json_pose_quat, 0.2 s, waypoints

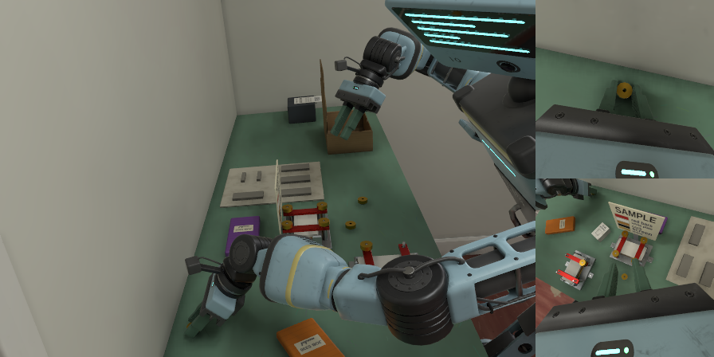R 444 -250 1068, 54 36 -76, 57 -82 0, 26. L 775 128 838, 67 -1 -74, -1 -100 0, 26. Base. Camera 524 890 1506, 8 -90 -43, -99 -4 -11
{"right": {"position": [0.444, -0.250, 1.068], "rotation": [0.101, -0.896, -0.279, -0.331], "gripper": 0.026}, "left": {"position": [0.775, 0.128, 0.838], "rotation": [0.000, 0.933, -0.006, 0.360], "gripper": 0.026}, "base": [0.000, 0.000, 0.000]}

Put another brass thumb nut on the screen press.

{"left": {"position": [0.773, 0.128, 0.862], "rotation": [0.000, 0.933, -0.007, 0.360], "gripper": 0.020}}
